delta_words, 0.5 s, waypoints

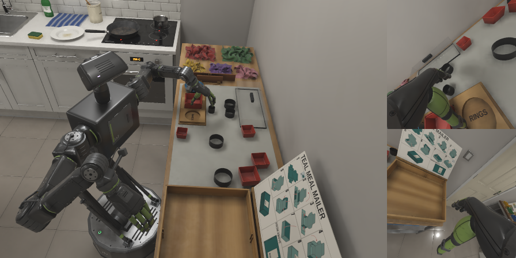R -150 831 467, 0 100 0, 90 0 -43, 96, tips 15 -12 123, 21 106 124, 4 106 125, -13 107 122, -28 104 102. L 102 1032 1298, 0 100 0, -100 0 0, 96, tips 15 17 121, 21 -106 124, 4 -111 124, -13 -111 119, -28 -108 99. Base. Camera 1140, 3 69 72, 100 -5 0

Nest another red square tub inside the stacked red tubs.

R right 1 near 1 L right 85 up 6 near 176 ccw 3t500501500i500496498m500499500r500500500l500500500 B500500500
